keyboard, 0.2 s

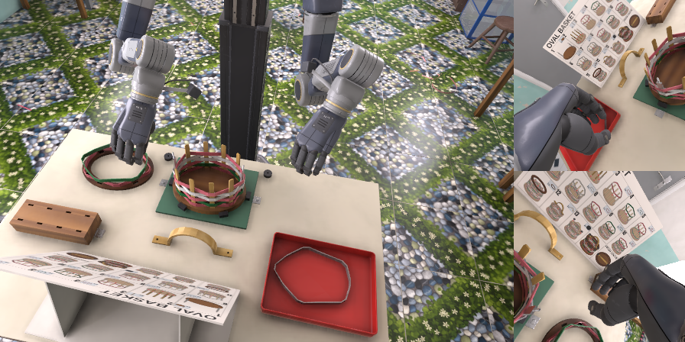R -235 638 556, -20 98 1, -17 -2 -99, 17, tips 15 31 124, 21 63 125, 4 63 125, -13 64 121, -27 66 109. L 153 595 525, 0 100 0, 64 0 77, 18, tips 15 -31 124, 21 -63 125, 4 -63 125, -13 -64 122, -28 -65 110. Base. Camera 813, 6 77 63, 100 -7 0

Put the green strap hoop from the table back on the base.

R> a43 w9 q6 l1 L> x1
